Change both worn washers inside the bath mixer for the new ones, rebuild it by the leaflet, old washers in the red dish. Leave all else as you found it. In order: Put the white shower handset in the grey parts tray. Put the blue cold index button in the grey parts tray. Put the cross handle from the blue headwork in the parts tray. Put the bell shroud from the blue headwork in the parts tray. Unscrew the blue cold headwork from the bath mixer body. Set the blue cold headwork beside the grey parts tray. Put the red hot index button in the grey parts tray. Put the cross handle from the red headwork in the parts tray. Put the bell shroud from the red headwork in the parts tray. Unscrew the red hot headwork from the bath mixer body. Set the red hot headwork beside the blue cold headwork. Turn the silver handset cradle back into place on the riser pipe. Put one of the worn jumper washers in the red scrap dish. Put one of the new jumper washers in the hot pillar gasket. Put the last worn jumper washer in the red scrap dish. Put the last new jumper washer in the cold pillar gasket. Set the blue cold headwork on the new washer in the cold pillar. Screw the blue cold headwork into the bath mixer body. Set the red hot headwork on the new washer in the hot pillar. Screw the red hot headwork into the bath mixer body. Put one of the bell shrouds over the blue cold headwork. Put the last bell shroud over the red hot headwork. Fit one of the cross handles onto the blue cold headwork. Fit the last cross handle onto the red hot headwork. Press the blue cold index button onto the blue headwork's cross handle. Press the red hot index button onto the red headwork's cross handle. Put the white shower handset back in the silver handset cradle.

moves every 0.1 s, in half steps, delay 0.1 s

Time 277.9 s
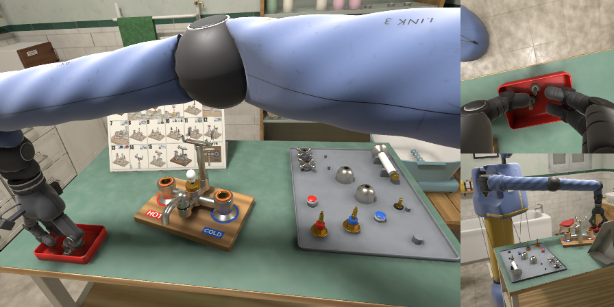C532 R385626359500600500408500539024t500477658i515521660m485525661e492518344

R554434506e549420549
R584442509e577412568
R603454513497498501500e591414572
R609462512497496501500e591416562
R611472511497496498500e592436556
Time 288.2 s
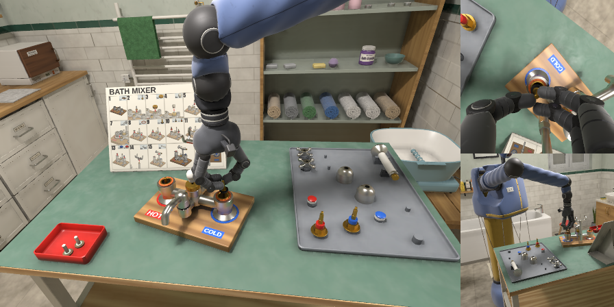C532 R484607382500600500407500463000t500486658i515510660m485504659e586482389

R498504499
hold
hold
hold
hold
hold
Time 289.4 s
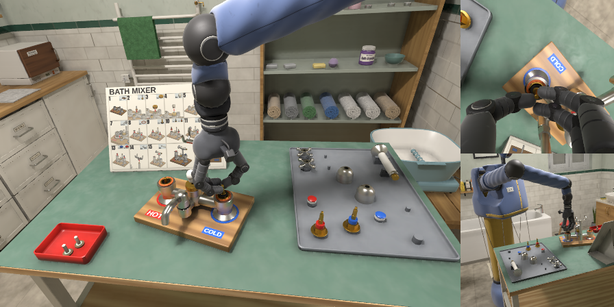C532 R483610383500600500407500464000t500486658i515510660m485504659e585485389

R498502496
R499502497
R499504497
R499506497
R499506497
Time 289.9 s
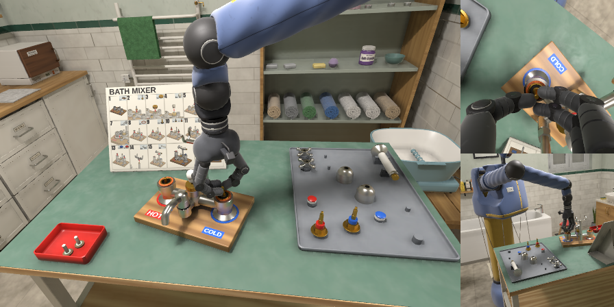C532 R483611382500600500407500464000t500486658i515510660m485504659e585486390

R499506497
R499508497
R499506497
R499504497e497502501
R499502497
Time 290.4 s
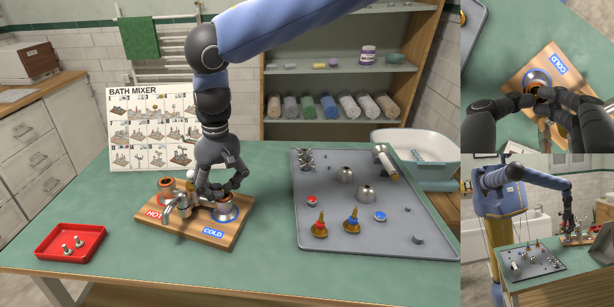C532 R483614382500600500407500464000t500486658i515510660m485504659e584488390

R498502496
R499504497
R499498497
hold
hold
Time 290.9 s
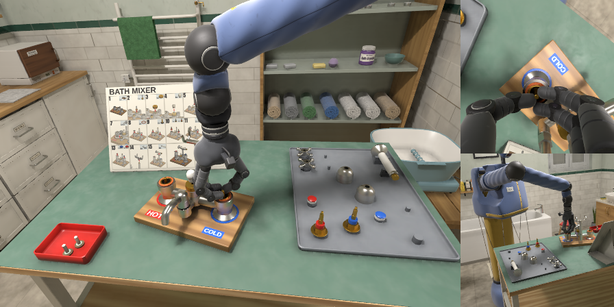C532 R483614382500600500407500464000t500486658i515510660m485504659e584487390

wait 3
Rt500502500
Rt500501500i500499500
Rt500499500i500501500m500501500
Rt500497500i500503500m500503500
Rt500496500i500504500m500504500
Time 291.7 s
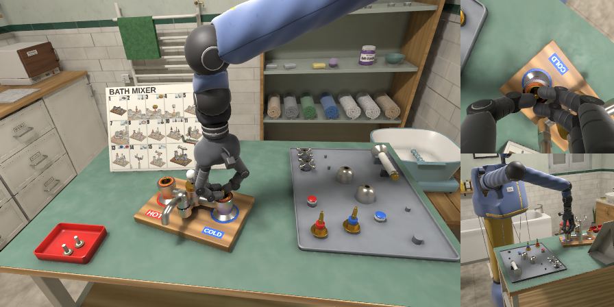C532 R483614382500600500407500464000t500486659i515510660m485504659e584487390

Rt500495500i500505500m500506500
Rt500492500i500508500m500511501
Rt500493500i500508500m500510501
Rt500495501i500504500
Ri500500501
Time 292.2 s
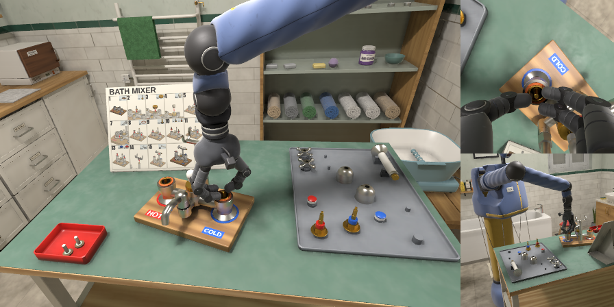C532 R483614382500600500407500464013t500479658i515517660m485513659e584487390

R499492497i500499500m500502500
R499480497i500499500
R499464497t500503500
R499446497t500505499
R497436498e506460492
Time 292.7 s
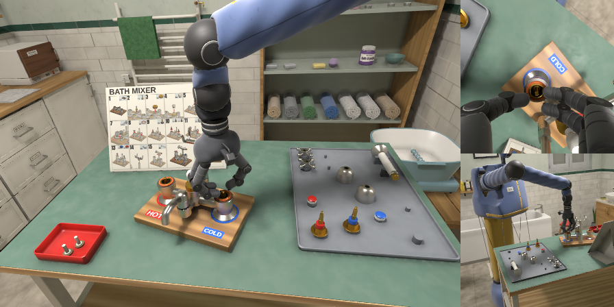C532 R483611382500600500407500464020t500476659i515519660m485518660e585485389

R497442498e499446487
R498456496e496444485
R499476497e497468491
Re499492497
R498498499
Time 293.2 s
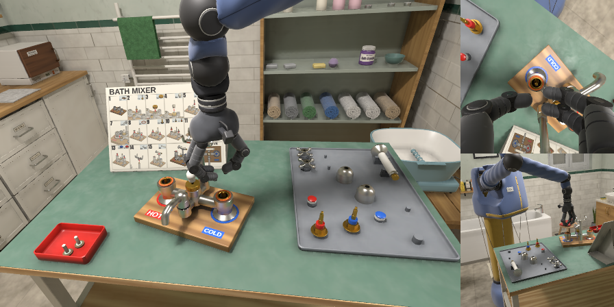C532 R483598382500600500407500464016t500480658i515519660m485518660e585472386

hold
Rt500499501i500500501m500501501
Rt500490509i500508507m500510509
Rt500467520i500533519m500533519
Rt500447519i500553519m500553519
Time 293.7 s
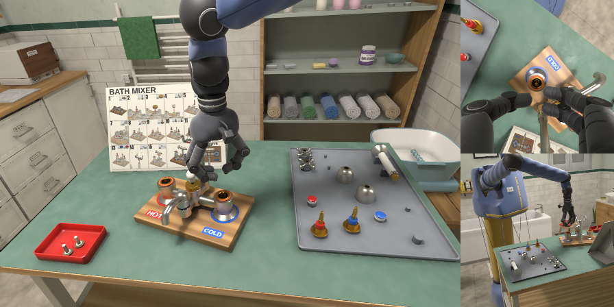C532 R483598382500600500407500464020t500478661i515520662m485521662e585472386

Rt500443508i500559509m500558508
Rt500464500i500540499m500539499
Rt500482497i500521496m500521496
Rt500491498
Rt500494498
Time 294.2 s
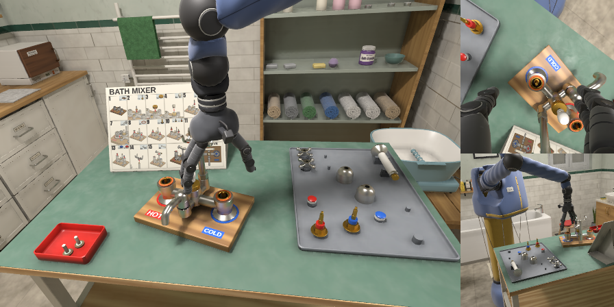C532 R483598382500600500407500464152t500413678i515588679m485587679e585472386

R502494497t500502499i500497500m500496500
R512476494500498500500t500512499i500488500m500487500
R527456492500496500500i500488500
R558452487500488500500t500510500i500489500m500489500
R586460481500480500500t500507500i500489500m500489500e585472493
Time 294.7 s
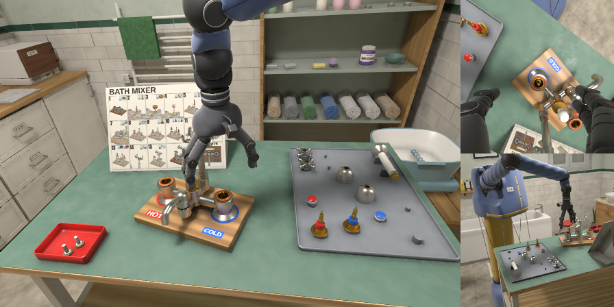C532 R486594382500600500407500462138t500419677i515579678m485579678e589469386

R600472479500474500500t500507500i500489500m500488500e598476492
R604484477498470499500t500506500i500489500m500488500e601488492
R605494478499468497500t500506500i500489500m500488500e599496491
R605500478499468497500t500507500i500489500m500488500e600500486
R605506478499466497500t500508500i500489500m500488500e601506484
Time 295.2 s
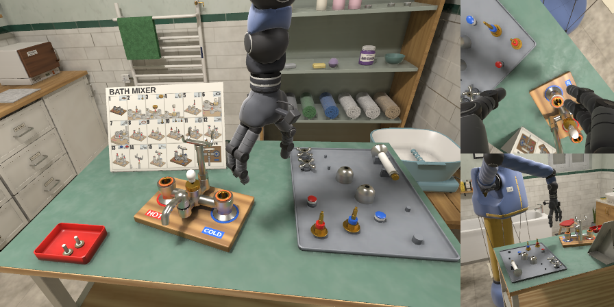C532 R513587377499600501420500440111t500429677i515563678m485562678e615464383

R605510478499466497500t500509500i500488500m500488500e602514483
R605514478499468497500t500509500i500488500m500488500e601518480
R604522477498472499500t500509500i500488500m500488500e602524476
R601530477498476499500t500509500i500488500m500488500e600530474
R598538478499480497500t500509500i500488500m500488500e595538475
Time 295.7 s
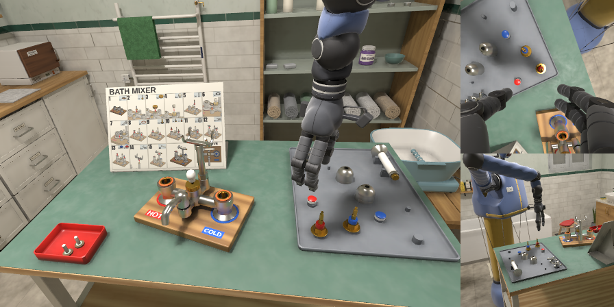C532 R542591372499600500441500419080t500442677i515546678m485544678e644467377

R586546481499488497500t500511500i500488500m500488500e581544478
R572552484t500512500i500494500m500495500e569546482
R547548489t500512500i500494500m500496500e546540490
R525538493501500498500t500512500m500498500e521530498
R508524496t500501500i500498500e509520501
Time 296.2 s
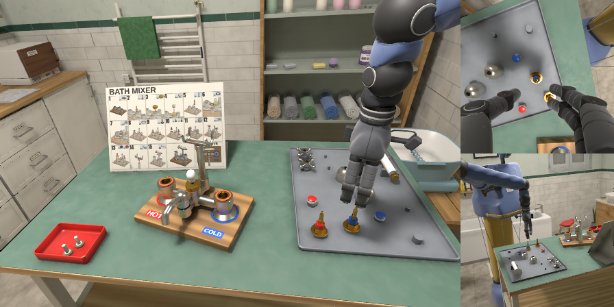C532 R563604367499600499450499414050t500459677i515532678m485531678e663477372

R501514496t500503499i500495499m500496499e506512502
Rt500506500i500499500m500499500
R499500497t500505499i500498499m500498499
Rt500502500i500501500m500501500
Rt500502500
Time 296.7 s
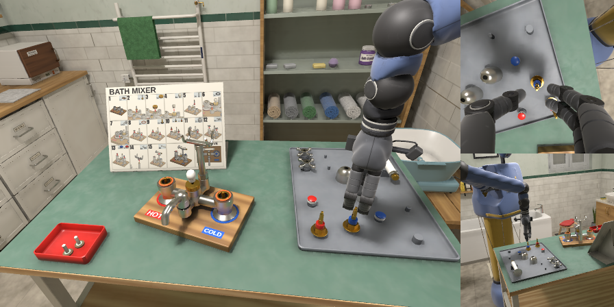C532 R565608367500600500450500414037t500468677i515528678m485527678e663479372

R499498497
R499514497
R501532498500498500500
R501542498
R501546498
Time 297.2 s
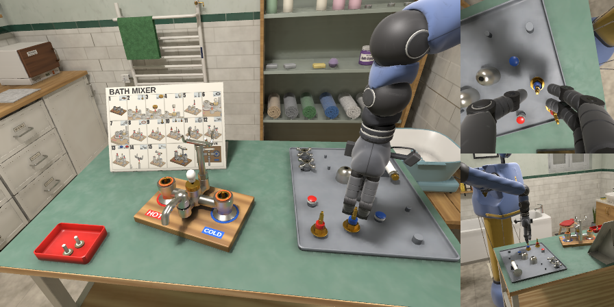C532 R565613367500600500451500413036t500470677i515528678m485528678e663482373

R501546498e503544507
R499544497e508556506
R499536497e512550504
R499526497e506530502
R499518497
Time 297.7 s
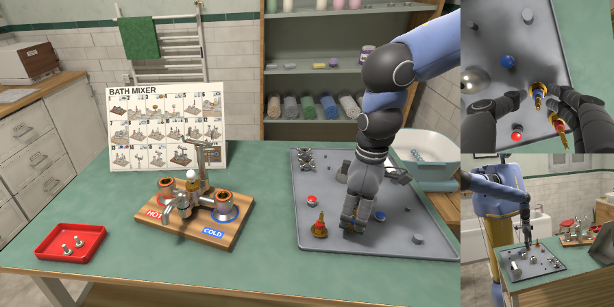C532 R565625367500600499451500413036t500470677i515528678m485528678e662493376

R499510497
hold
hold
hold
R498498499t500507500i500493500m500493500
Rt500512500i500489500m500489500
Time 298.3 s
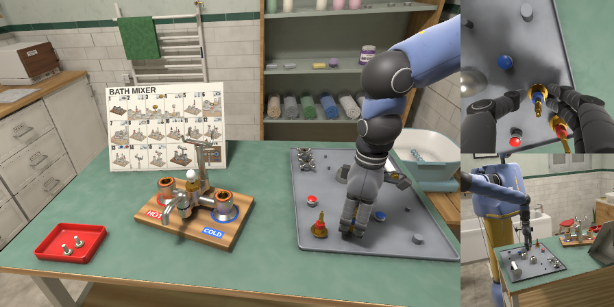C532 R565628367500600500451500413036t500470677i515528678m485528678e662495376

Rt500512500i500488500m500489500
R498498496t500502500i500498500m500499500
Rt500505497i500496498m500496498
Rt500510495i500493496m500493497
R499490497t500513494i500491496m500491496
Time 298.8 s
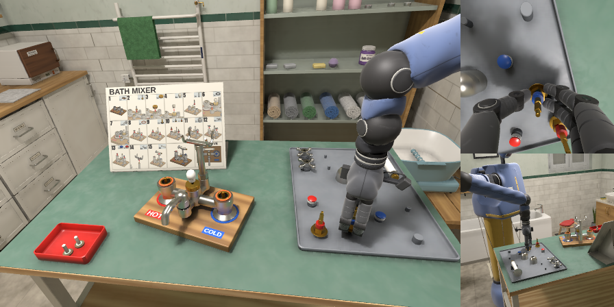C532 R565628367500600500451500413021t500478676i515521678m485521678e662495376

R499476497t500513495i500489496m500489496
R491456499500492500500t500512496
R477434501500474500500
R463424504500456500500e477452501
R451430505501440498500e464452509
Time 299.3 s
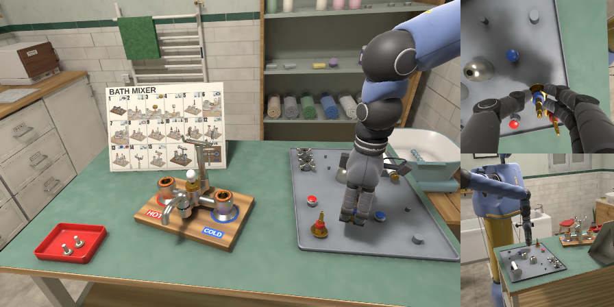C532 R562617368499600500463500407019t500479676i515521678m485521678e662490376

R445444506501432498500e455460513
R442454506500428500500e453466511
R444458507500428500500e452466510
R445464506500428500500
R442470506500428500500
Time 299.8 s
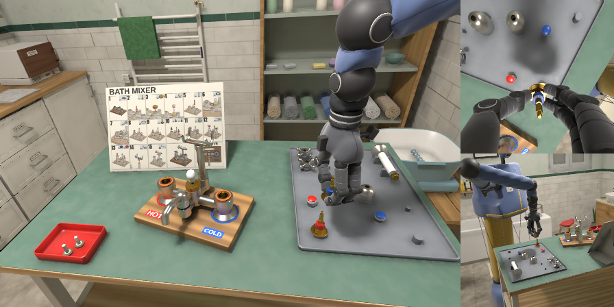C532 R548604370500600500527500404019t500480676i515521678m485521678e649478379

R442472506500428500500
R442474506502428501500e448478508
R444476507502428501500e449476506
R444478507502428501500e448478505
R442480506502428501500
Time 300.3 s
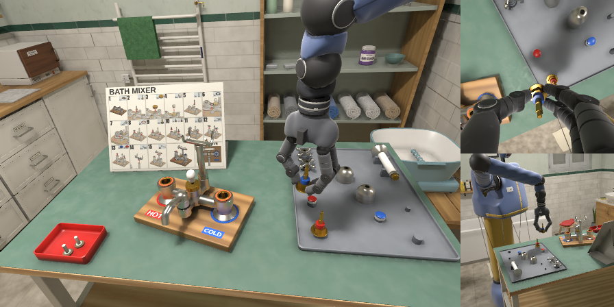C532 R534599372500600500578500437019t500480676i515521678m485521678e633471382

R439482507502428501500
R438484508500428500500
R437486507501428498500e436484504
R434486508503428499500e434478501
R428488509502428501500e432482499
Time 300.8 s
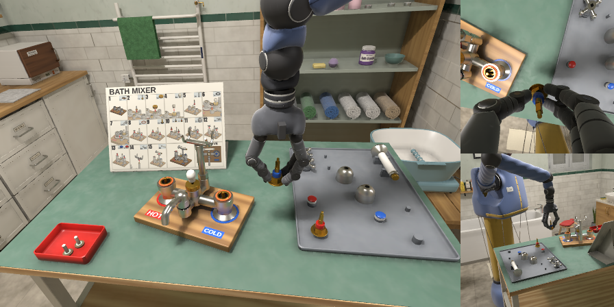C532 R515595376500600500600500508019t500480676i515521678m485521678e616466383

R423492510502428501500e427488500
R417498511502438501500e420496500
R410504511500458500500e414506501
R414514511500478500500e416516502
R434520508502492501500
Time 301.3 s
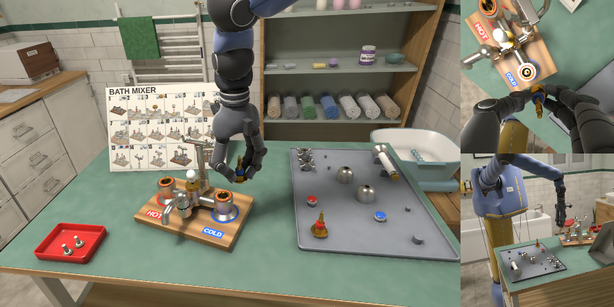C532 R493595379501600500581500558019t500480676i515521678m485521678e594462383

R458522505
R479520502
R491514499
R495510497t500510497i500488496m500488496
R497506498
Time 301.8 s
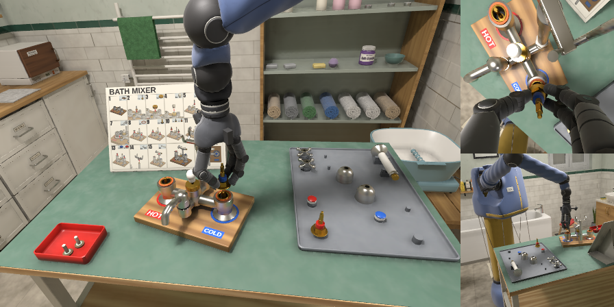C532 R485601381500600500580500560019t500480676i515521678m485521678e583466384

R497502498
R498500496
R499498497
hold
hold
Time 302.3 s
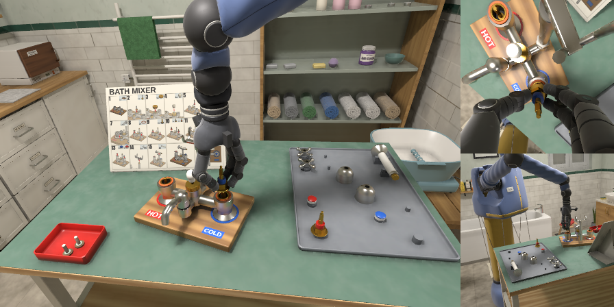C532 R484602381500600500580500559019t500479676i515521678m485521678e583467384

hold
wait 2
R499500497500498500500
R501506496
R501506496
R499504497
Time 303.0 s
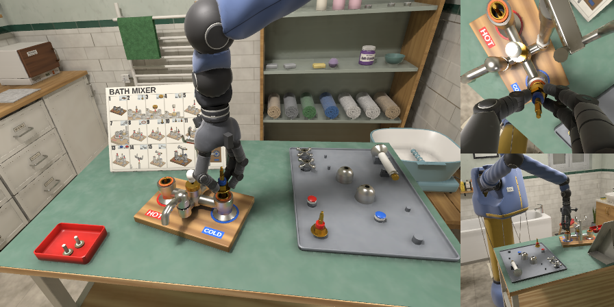C532 R485604380500600500580500560019t500479676i515521678m485521678e583468385

R499502497
R499502497
R499500497
R499500497
R499502497
